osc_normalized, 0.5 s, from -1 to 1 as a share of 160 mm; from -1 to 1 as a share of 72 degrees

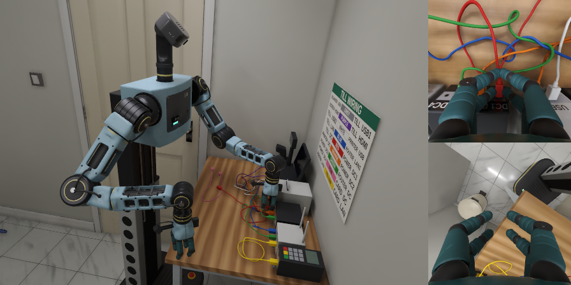R 294 -315 98, 1 0 -100, -68 73 0, 22, tips 18 -19 131, 19 19 131, -19 19 131, -19 -19 131. L 504 115 50, -2 1 -100, -23 97 1, 0, tips 18 6 131, 19 -4 131, -19 -12 130, -19 11 131. Base. Camera 593 -903 798, -31 86 -41, 93 36 6

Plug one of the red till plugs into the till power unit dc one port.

[-0.003, 0.000, 0.001, 0.000, 0.000, 0.000, 0.60, 0.000, 0.000, 0.000, 0.000, 0.000, 0.000, 0.000, 0.000, 0.000, 0.000, 0.000, 0.000, 0.016, 0.001, -0.004, 0.000, 0.000, 0.000, 1.00, 0.000, 0.000, 0.000, 0.000, 0.000, 0.000, 0.000, 0.000, 0.000, 0.000, 0.000, 0.000, 0.000, 0.000, 0.000]
